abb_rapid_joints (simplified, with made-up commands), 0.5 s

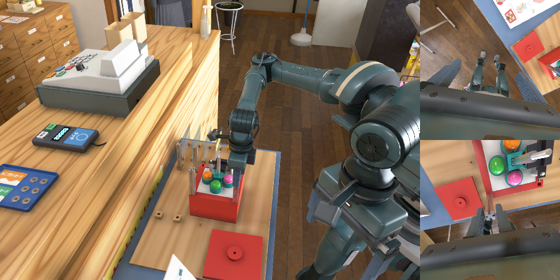R joints 67 75 -75 126 -100 87 -91, 350 -307 208, 1 -1 -100, -62 -78 0, 24. L joints 112 30 -82 99 -68 105 -106, 406 94 448, 0 0 -100, 0 -100 0, 110. Torso joints 491. Base. Camera 717 275 876, -34 -72 -61, -91 42 1
T_ROB_R: MoveAbsJ [66.8,75.0,-75.0,126.0,-99.6,87.5,-91.2], v10, fine, tool0;
T_ROB_R: g_MoveTo 24.2;
T_ROB_L: MoveAbsJ [111.8,29.8,-82.0,99.4,-67.6,104.7,-106.0], v10, fine, tool0;
T_ROB_L: g_MoveTo 110.0;
Set_torso [491.4];
Set_base [0.0,0.0,0.0];

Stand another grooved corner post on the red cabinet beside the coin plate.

T_ROB_R: MoveAbsJ [72.8,76.4,-71.1,126.5,-92.5,94.2,-90.2], v150, fine, tool0;
T_ROB_L: MoveAbsJ [111.6,29.9,-82.1,99.7,-67.8,104.5,-105.9], v10, fine, tool0;
Set_torso [493.8];
Set_base [0.0,-0.1,0.0];
